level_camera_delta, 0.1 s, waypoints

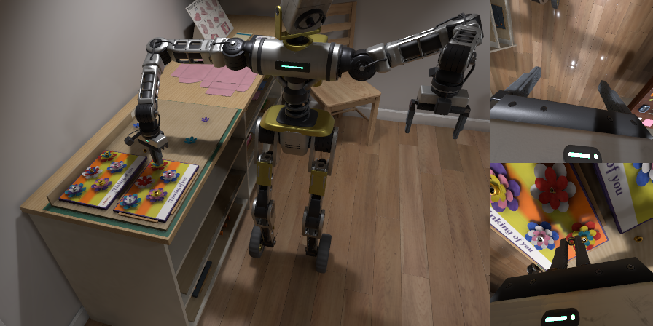R -369 874 1106, 1 100 0, -80 0 61, 14. L 482 600 847, 0 100 0, 96 0 -29, 110. Base. Camera 949, -3 63 77, 100 4 0

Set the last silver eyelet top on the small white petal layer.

R463500406500500500486 L500500500 B500500500
